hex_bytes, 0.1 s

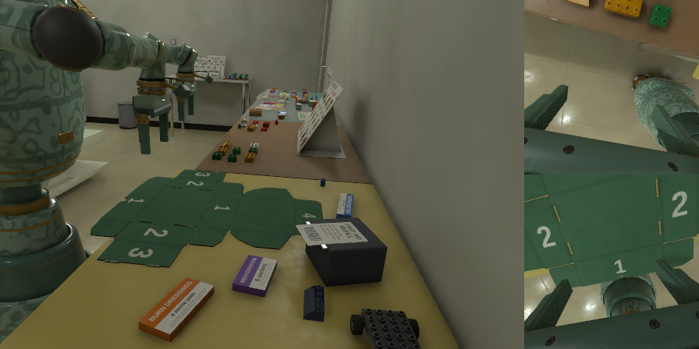R -254 235 863, 0 100 0, -10 0 -99, 110. L -272 250 1342, 0 100 0, -10 0 -99, 110. Base. Camera 1176, 2 33 94, 100 -5 0

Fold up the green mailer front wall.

8EE883879800800800000800800800800800800000800800800
